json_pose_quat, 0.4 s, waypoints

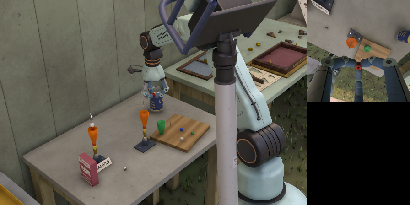R 534 -53 241, 0 0 -100, 13 -99 0, 11, tips 0 -14 132, 12 6 132, -12 7 132. Base. Camera -591 917 1119, 65 -56 -52, -66 -75 -2
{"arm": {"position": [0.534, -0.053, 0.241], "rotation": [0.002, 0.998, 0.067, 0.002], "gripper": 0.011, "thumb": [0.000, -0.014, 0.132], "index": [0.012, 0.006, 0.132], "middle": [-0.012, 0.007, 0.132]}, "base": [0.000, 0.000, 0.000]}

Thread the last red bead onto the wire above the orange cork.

{"arm": {"position": [0.547, -0.014, 0.247], "rotation": [0.003, 0.998, 0.064, 0.001], "gripper": 0.000, "thumb": [0.000, -0.012, 0.131], "index": [0.007, 0.004, 0.130], "middle": [-0.008, 0.005, 0.130]}}
